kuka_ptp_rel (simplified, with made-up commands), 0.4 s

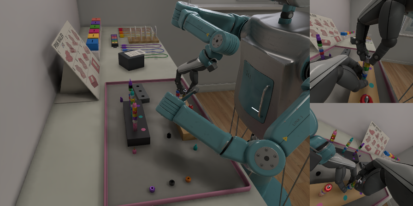R joints 115 1 -93 107 80 -115 146, 434 -1 141, 0 0 -100, 73 -68 0, 8, tips 15 35 124, 24 57 125, 6 58 125. L joints 58 20 -43 88 96 -83 0, 438 1 65, -67 -31 -67, -42 91 0, 7, tips 15 -36 124, 23 -58 125, 7 -59 125. Torso joints 204. Base. Camera 686 693 547, -17 -83 -54, -98 18 3

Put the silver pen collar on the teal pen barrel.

R: PTP_REL {A1 8.05, A2 5.94, A3 -5.97, A4 10.67, A5 -5.63, A6 16.57, A7 -18.07}
R: GRIP(19.4)
R: SET_thumb({thumb_x -0.3, thumb_y -7.3, thumb_z 0.3})
R: SET_index({index_x 0.1, index_y 7.9, index_z 0.2})
R: SET_middle({middle_x 0.1, middle_y 7.1, middle_z 0.2})
L: PTP_REL {A1 0.05, A2 -0.01, A3 0.00, A4 0.05, A5 -0.01, A6 -0.01, A7 0.09}
L: GRIP(0.0)
